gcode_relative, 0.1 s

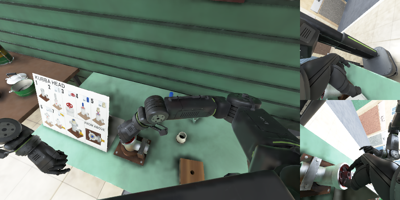R 327 56 150, 32 22 -92, -53 85 1, 14, tips 13 21 104, 13 57 105, 5 38 53, -9 35 47, -19 35 43. L 267 296 134, 17 -28 -95, 85 53 -1, 41, tips 12 -3 104, 13 -75 105, 5 -37 62, -8 -34 55, -18 -33 50. Base. Head -8 52. Camera 127 -9 629, 61 -9 -79, -14 -99 0

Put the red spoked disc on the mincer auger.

T1 G91 G1 X0.0 Y0.0 Z0.0 A0.0 B0.0 C0.0 S35.8
T1 M100 (thumb) 0.0 -6.5 0.0
T1 M100 (index) -0.5 6.1 0.0
T1 M100 (ring) 0.0 -0.4 1.9
T1 M100 (little) 0.4 -1.0 2.3
T2 G91 G1 X0.0 Y0.0 Z0.0 A0.0 B0.0 C0.0 S41.3
